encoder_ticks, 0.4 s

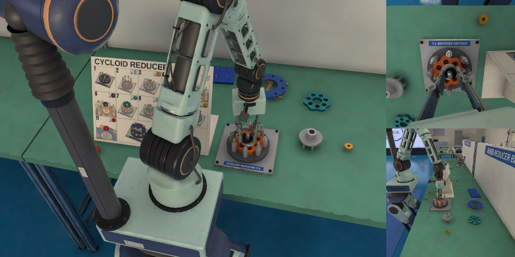R joints 19 25 -3 132 3 23 141, 352 -128 70, -1 0 -100, -25 97 0, 32. Torso joints 374. Base. Camera -479 -244 1024, 64 23 -74, 25 -96 -8
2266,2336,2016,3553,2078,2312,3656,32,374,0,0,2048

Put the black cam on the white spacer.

2266,2334,2016,3554,2078,2310,3655,43,374,0,0,2048
